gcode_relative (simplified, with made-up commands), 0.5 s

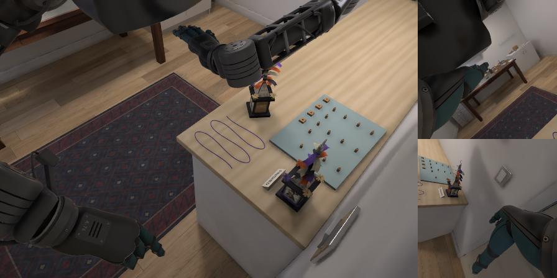R 411 -385 1136, 1 0 -100, 78 63 0, 72, tips 15 -12 123, 15 105 124, 6 44 75, -10 40 66. L 162 22 1179, -46 11 -88, 86 -19 -47, 30, tips 55 -104 74, 26 -143 97, 4 -153 102, -17 -145 97. Base. Camera 603 -380 1612, -44 44 -79, 69 72 1

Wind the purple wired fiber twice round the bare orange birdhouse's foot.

T1 G91 G1 X-17.2 Y70.4 Z-38.0 A-2.8 B3.7 C7.5 S44.0
T1 M100 (thumb) 0.2 15.1 1.6
T1 M100 (index) 0.2 -28.4 -16.5
T2 G91 G1 X0.0 Y0.0 Z0.0 A0.0 B0.0 C0.0 S29.4
